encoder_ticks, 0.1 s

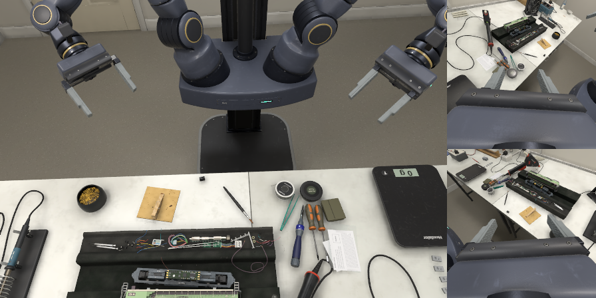R joints 35 -6 -11 115 48 66 63, 378 -339 236, 63 56 -54, 68 -73 4, 110. L joints 96 16 83 109 28 52 97, 444 240 244, 46 -72 -52, -78 -61 16, 70. Torso joints 412. Camera 905 -49 747, -58 -4 -81, 1 100 -5
2446,1982,1917,3352,2591,2797,2765,110,3143,2235,2991,3287,2363,2636,3150,70,412

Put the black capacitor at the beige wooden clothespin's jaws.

2446,1982,1917,3352,2591,2797,2765,110,3254,2180,3137,3397,2433,2467,3152,31,412
